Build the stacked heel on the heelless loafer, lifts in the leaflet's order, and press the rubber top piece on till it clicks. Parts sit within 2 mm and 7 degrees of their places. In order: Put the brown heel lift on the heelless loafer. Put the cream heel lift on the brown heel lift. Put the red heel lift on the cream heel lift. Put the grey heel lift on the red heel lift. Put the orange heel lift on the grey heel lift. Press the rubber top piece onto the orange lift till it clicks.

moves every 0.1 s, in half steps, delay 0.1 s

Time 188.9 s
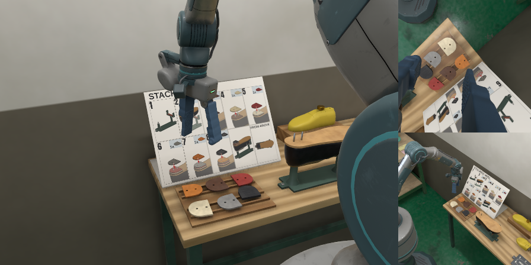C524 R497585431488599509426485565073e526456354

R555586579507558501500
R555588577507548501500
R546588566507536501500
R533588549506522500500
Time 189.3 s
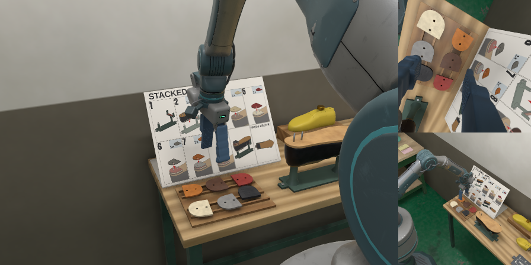C524 R509604448491598516457481588073e529472368

R520576529504512499500
R507558512
R500532500
R499512496
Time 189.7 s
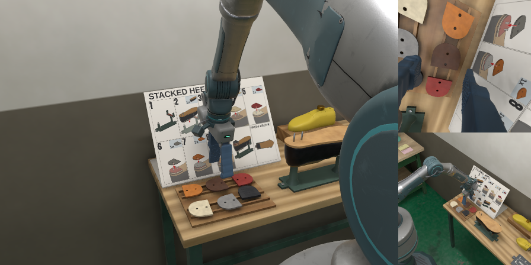C524 R513619454493598518464481591073e530487375

hold
hold
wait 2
R498494494
hold
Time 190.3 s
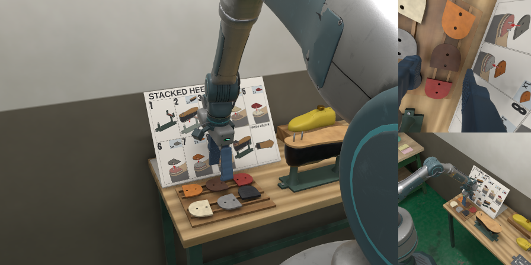C524 R513619454493598519464480591073e530488376

hold
hold
R499512496
R496528495502498499500
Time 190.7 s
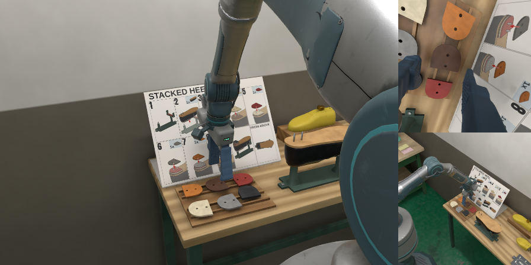C524 R512619454493598519463480591073e530487376

R496540495
R496538495501498502500
R499534496501498502500
R501528497500498500486
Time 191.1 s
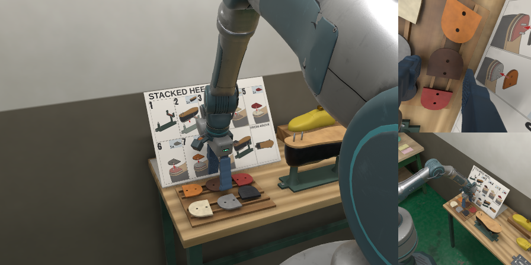C524 R511628453492598519462480590073e529493378

R500516496500500500500
hold
hold
R499496498
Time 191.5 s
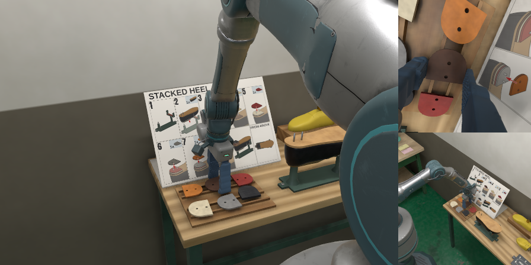C524 R512631453492598519462480590063e529496379

R499484498
R501466497
R508442499
R520424501
R542410503500500500500
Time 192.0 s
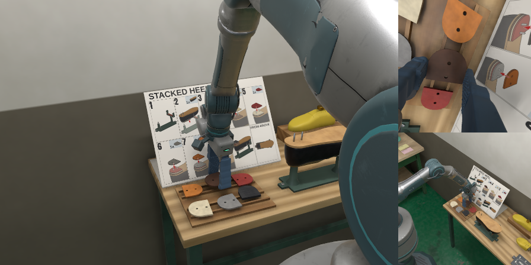C524 R512625453492598519462479590063e530491377

R564402505
R580400507500502500500
R589404507
R596414509499504498500
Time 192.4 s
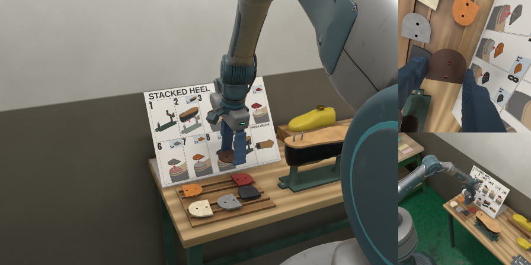C524 R524606455492598520463479590063e538477372

R602424509
R610440510500502500500
R617452512500502500500
R622468514
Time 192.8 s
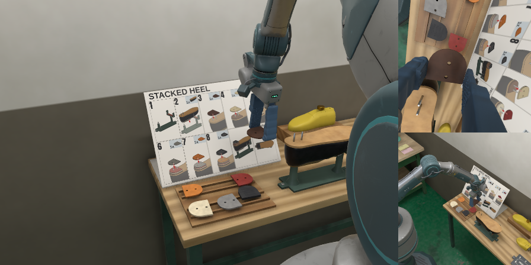C524 R546590457492598520464479591063e550469368

R621480512500502500500
R611492509500504500500
R598498508
R573502505
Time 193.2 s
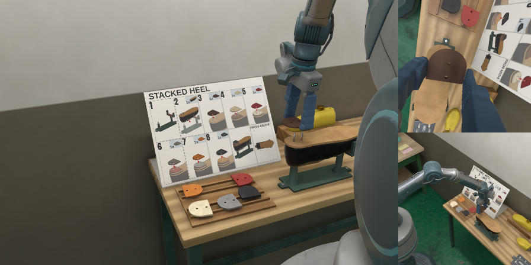C524 R571586460492598519466479592063e563472368

R548506502
R522502500
R506498498
hold
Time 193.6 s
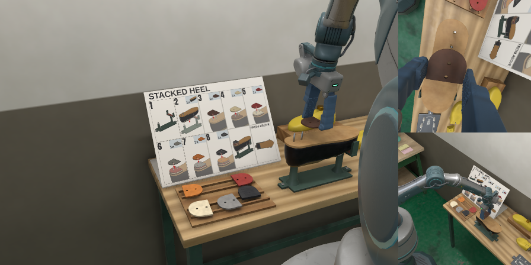C524 R582587462492598519466479592063e568475369

hold
R480498488
R460500481
R448504478
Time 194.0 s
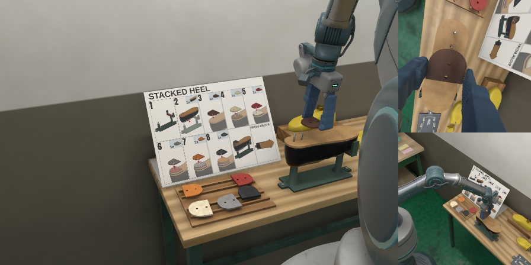C524 R581587461493598519466479592063e568474369

R452508478
R467512483
R478512489
R491512493
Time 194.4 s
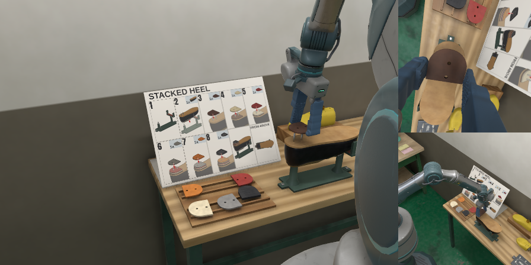C524 R572589458493598520466479592063e563471368

R497512497
R501508497
R500508496
hold
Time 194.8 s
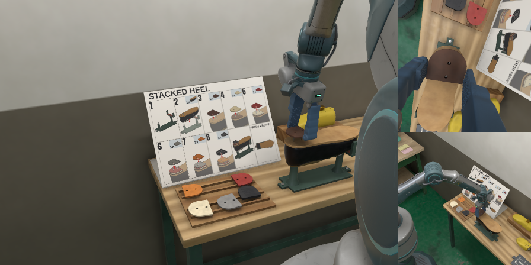C524 R571592457493598519466479592063e563473369

hold
hold
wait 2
R499508498
R499520498
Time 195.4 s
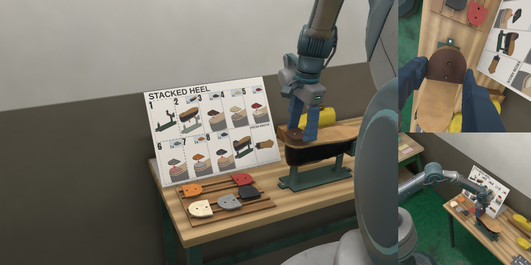C524 R571593457493598520466479592063e563473369

R501522497
R501514497502500499510
hold
hold
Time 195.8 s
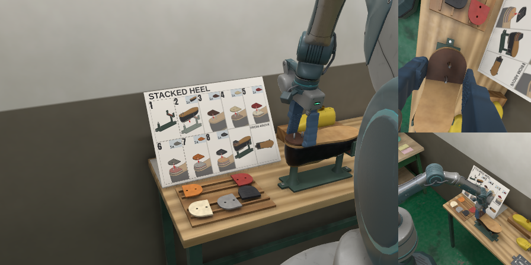C524 R571597457493598520466479592063e563475370

hold
hold
R499484496
R497472499
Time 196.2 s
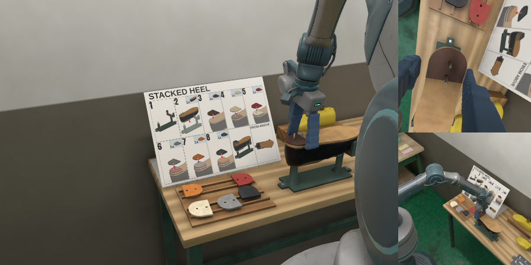C524 R571598457493598520466479592073e563475370

R499454498
R496444495
R475448486
R445464475
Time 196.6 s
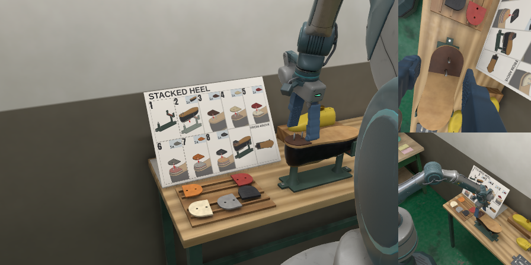C524 R570590457493598520466478592073e562471368

R413486459499502498500
R393502448499504498500
R385518445498506501500
R386530446498506501500
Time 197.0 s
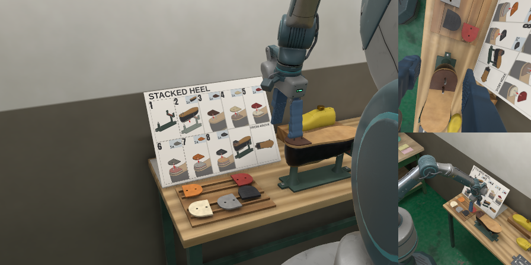C524 R554587450494598520468479592073e553463363

R390542447500506500500
R391548449500506500500
R395554447501508502500
R396558449501508502500
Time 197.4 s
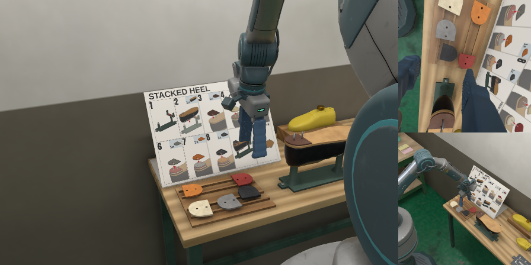C524 R531595439495598520472479594073e540462362

R398562450500506500500
R404566454498506501500
R422570462
R443572471501502502500
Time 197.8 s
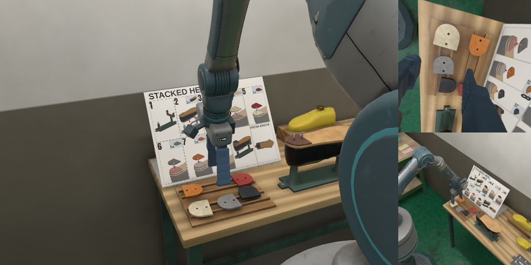C524 R509609429496598520477479595073e526467364

R467562483
R487546490
R499522496
hold
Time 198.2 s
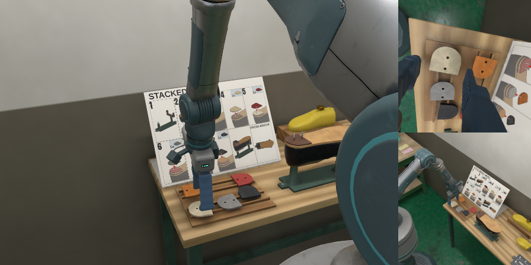C524 R501623426496598520478479595073e519476368

hold
hold
R499508498
R499518498
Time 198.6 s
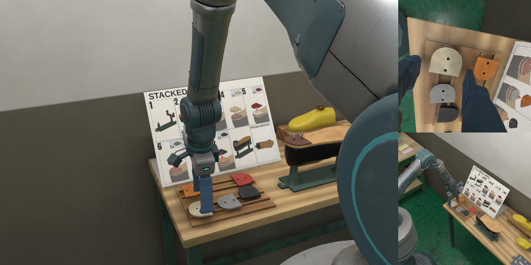C524 R501624426495598521478479595073e519477368

R501524497
R501522497
R501520497
R499516496500500500484
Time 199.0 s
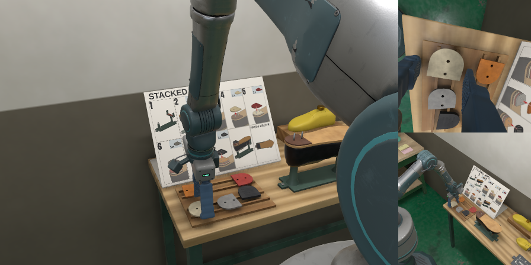C524 R501628426495598520478479595073e519481370

R499508496
R499500498
hold
hold
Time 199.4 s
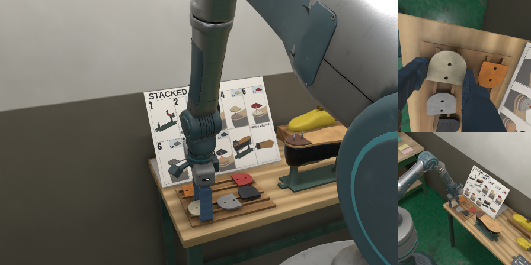C524 R501631426495598520478479595062e518483371

hold
R499496498500500500495
R499484498
R501466497
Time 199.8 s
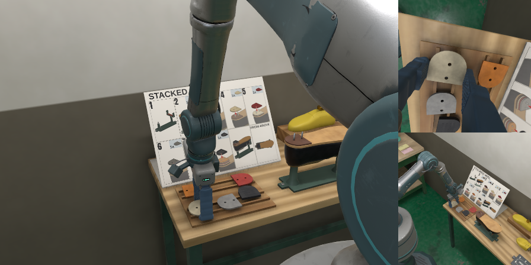C524 R501631426495598520478479595061e518483371

R511444500
R525430507
R551424520500498500500
R577424532
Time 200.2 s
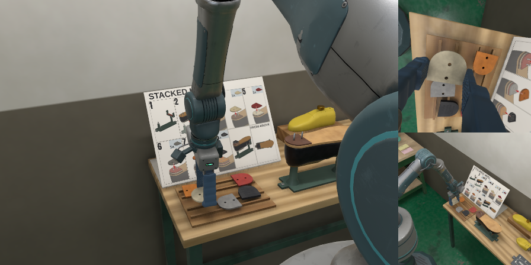C524 R505619427495598521478479595061e521475368

R594428540500496500500
R599434542500494500500
R601438544500494500500
R603440543499494498500
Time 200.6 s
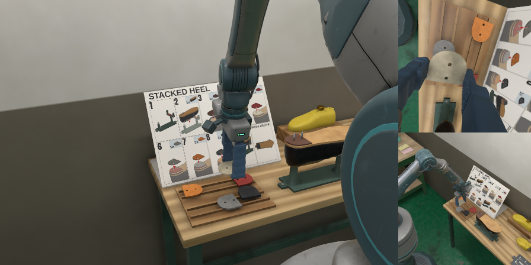C524 R524605436494598520475479594061e535467365

R603440543501494497500
R603444543502494499500
R606450544500494500500
R609458547500494500500
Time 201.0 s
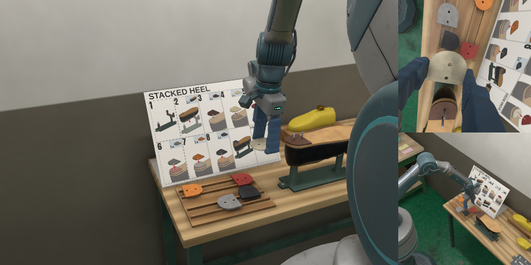C524 R546593446493598520470479593061e548464364

R611470546502496499500
R611480546502496499500
R602488541
R589496535501498497500
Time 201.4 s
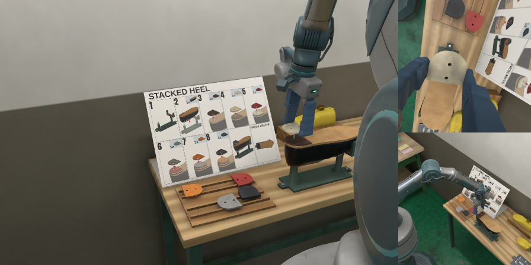C524 R570588456492598519467479592061e561468366

R566502525
R543506517
R520504507502500499500
hold
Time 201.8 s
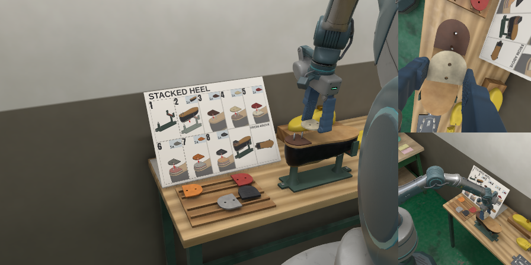C524 R582589462493598520466479592061e568476369

hold
hold
R478498489
R458498480
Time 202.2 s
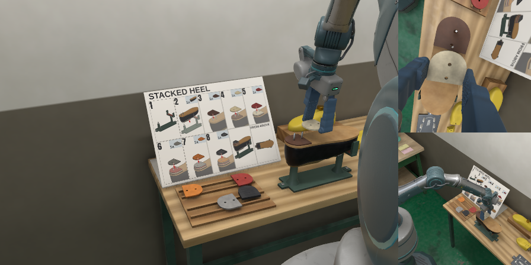C524 R582589462493598520466479592061e568476369

R445498477
R450500477
R465504482
R478506489
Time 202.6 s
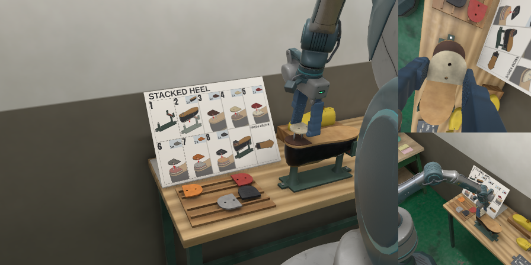C524 R572590458494598520466479592061e564472368

R491508493
R497508497
R499508498
R499506498
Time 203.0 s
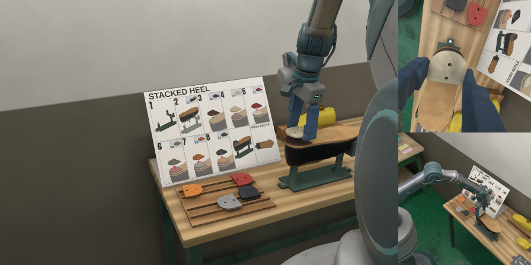C524 R570592457493598520466479592061e562472368

R500504496
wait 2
R499496498
R499498498
R499506496
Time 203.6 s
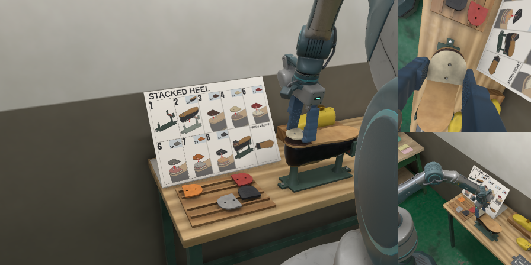C524 R570594457493598520466479592061e562473369

R500514496
R500514496
R499508498500500500510
R499502498
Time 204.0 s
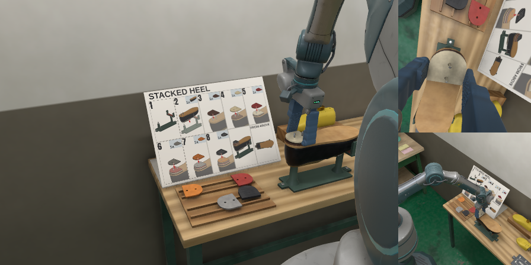C524 R570596457493598520466479592061e563474370

hold
hold
R500494496
R499484496
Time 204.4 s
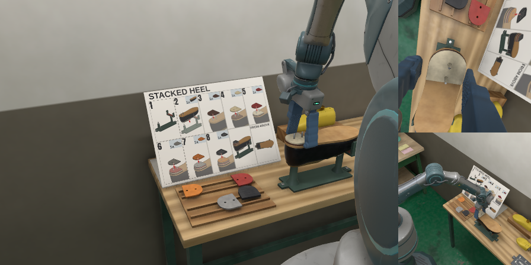C524 R570597457493598520466479592071e562475370

R499472498
R499458498
R495452498500498500500
R469456493500494500500
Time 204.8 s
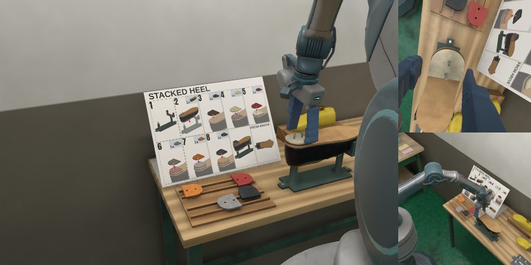C524 R570592457493598520466479592071e562472368

R440466490500486500497
R413482483498462501500
R399498480497436499496
R398516481497416499500
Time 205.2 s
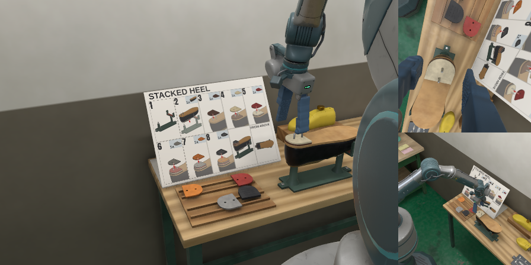C524 R559586455491598518454480586068e557467366

R399530480497404499500
R410548480497398499500
R424564481498398501500
R440580485500402500500
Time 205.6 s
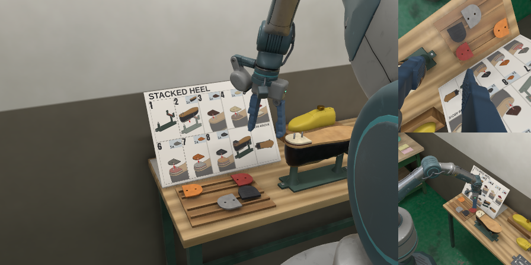C524 R538592452484598507410483539067e548472370

R456590487500408500500
R470594488501430497500
R479590491502456499500
R487572494502478499500
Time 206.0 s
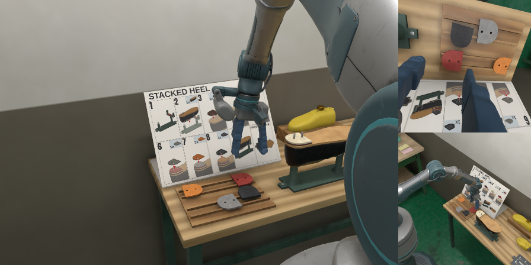C524 R528611449485599496404484478067e543488377

R494552496
R499526496
hold
hold
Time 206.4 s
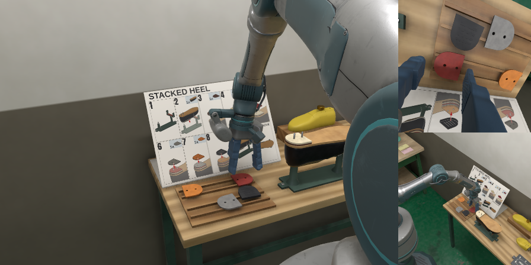C524 R526624449485599495407484468067e541497380

hold
R499508498
R499518498
R499524496
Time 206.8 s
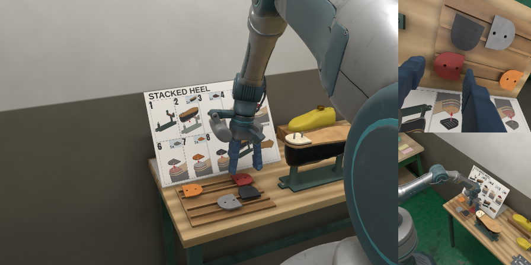C524 R527624449485599495406485468067e541497381

R499522498
R499522496
R499518496500500500483
R499508498
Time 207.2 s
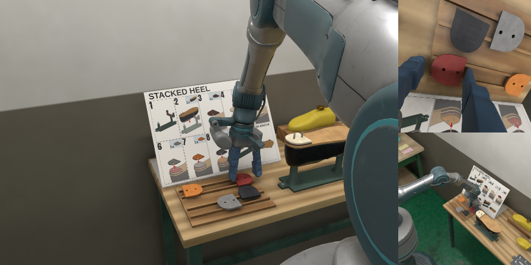C524 R526630449485599495406484468067e541502382

R501500497
hold
hold
hold
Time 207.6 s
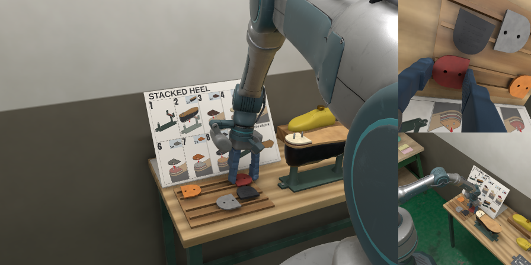C524 R526631449485599495406484468055e541503382

R499494498501500502494
R499482498
R501468497
R505452496500502500500
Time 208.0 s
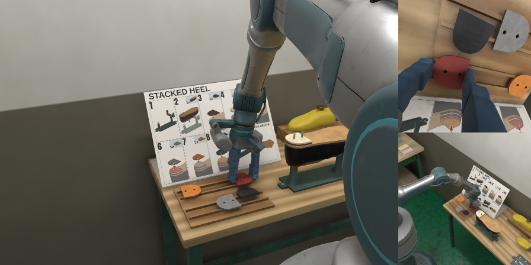C524 R526630449484599495407484468055e541502382

R509442494499506498500
R513442495499516498500
R517446495500530500500
R525448497500548500500
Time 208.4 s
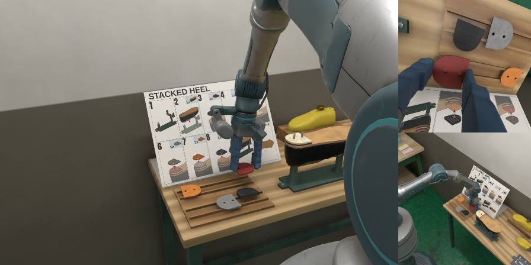C524 R528620449485599496405484474055e542493379

R528448495500562500500
R530450494500576500500
R530452494499588498500
R533454496499594498500
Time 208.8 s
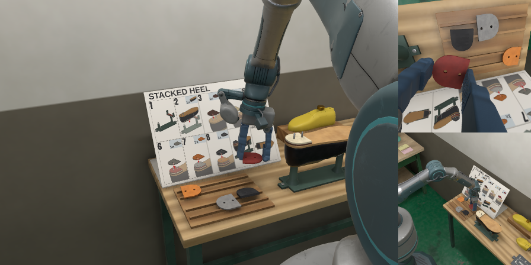C524 R534610448484599503403484516055e546482375

R535456495499596498500
R538456493500596500500
R541458494500598500500
R543460494499598498500
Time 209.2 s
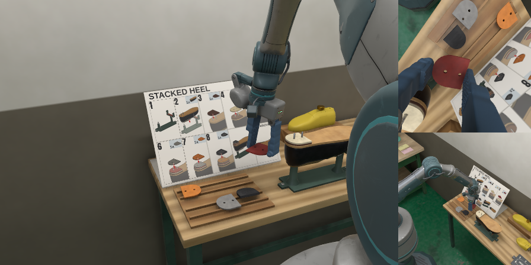C524 R541601448490599512436484575055e548472370

R544464491499598498500
R546466490501598497500
R550468491499598498500
R552472490499596498500
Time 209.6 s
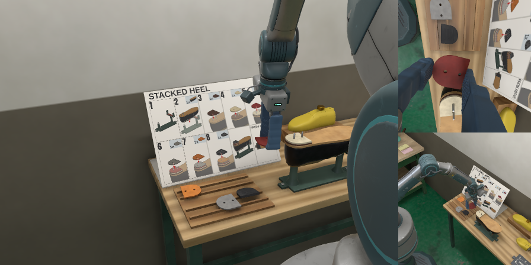C524 R550594447500599516501484599055e549466365

R552476490499596498500
R551482488499594498500
R553484487499588498500
R555490487499574498500
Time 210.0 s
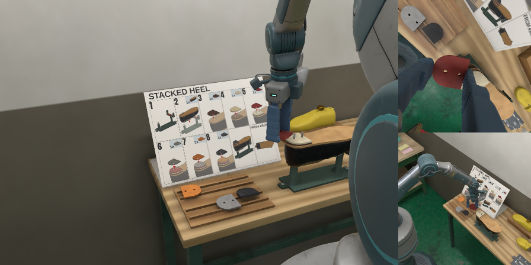C524 R561589445510599512564485575055e552464364

R555492487499560498500
R555496487499544498500
R553498487500528500500
R548502490502514499500
